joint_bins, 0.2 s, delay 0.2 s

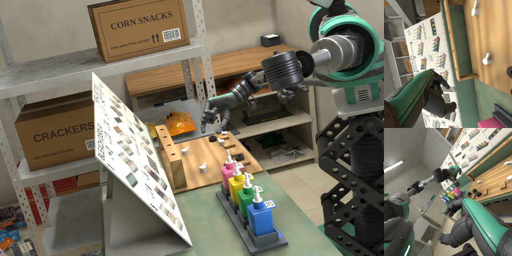R joints -27 12 -2 139 95 -80 14, 198 -8 183, -59 80 -1, 80 59 -1, 51, tips 15 14 124, 24 80 126, 6 80 125, -10 40 66, -21 39 60. L joints 106 56 -116 130 20 -100 48, 482 284 179, 21 82 -54, -98 21 -7, 22, tips 15 -21 125, 15 -73 126, 7 -43 74, -10 -41 66, -22 -39 59. Torso joints 256. Base. Camera 175 1644 707, 25 -91 -34, -96 -20 -17

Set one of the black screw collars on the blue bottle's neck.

128 128 128 128 128 128 128 135 128 128 128 128 128 128 128 128 128 128 128 128 128 128 128 128 128 128 129 128 128 128 59 128 128 128 128 128 128 128 128 128 128 128 128 128 128 128 128 134 119 130
